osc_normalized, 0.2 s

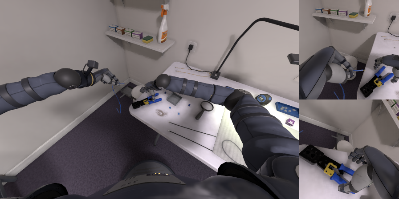R 565 -54 808, -1 0 -100, 93 37 0, 75, tips 15 2 125, 21 92 125, 4 92 125, -12 92 122, -28 92 108. L 546 126 953, 9 -58 -81, -100 -3 -9, 0, tips 14 -41 124, 17 -53 126, 7 -45 62, -10 -43 56, -22 -42 51. Base. Head -6 52. Camera 125 -7 1321, 62 -6 -78, -10 -100 0

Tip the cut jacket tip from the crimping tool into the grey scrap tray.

[-0.044, 0.115, 0.019, 0.001, 0.002, -0.044, -0.55, 0.000, 0.000, 0.000, 0.000, 0.000, 0.000, 0.000, 0.000, 0.000, 0.000, 0.000, 0.000, 0.000, 0.000, 0.000, -0.018, 0.076, -0.029, -0.024, 0.160, 0.160, 1.00, 0.000, 0.000, 0.000, 0.000, 0.000, 0.000, 0.000, 0.000, 0.000, 0.000, 0.000, 0.000, 0.000, 0.000, 0.000, 0.000, 0.000, 0.000, 0.000, 0.000]
